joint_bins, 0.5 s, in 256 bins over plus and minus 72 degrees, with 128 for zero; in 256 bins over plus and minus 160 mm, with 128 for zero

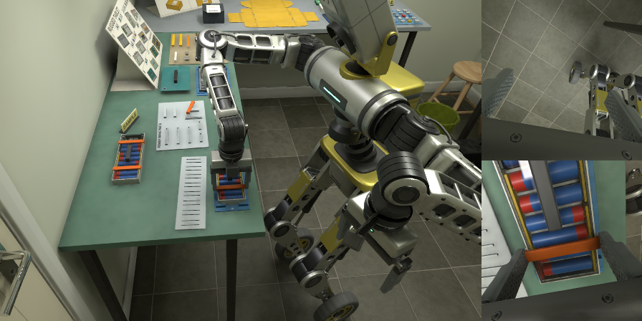R joints 98 19 -111 105 -87 71 11, 382 -33 859, 0 0 -100, -96 29 0, 85. L joints 110 89 -81 118 -75 116 -144, 300 400 1059, 0 0 -100, 6 -100 0, 110. Torso joints 374. Base. Camera 658 625 1623, -31 -66 -68, -92 40 2

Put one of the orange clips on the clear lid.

129 129 129 129 129 129 128 173 128 128 128 128 128 128 128 255 128 128 128 128
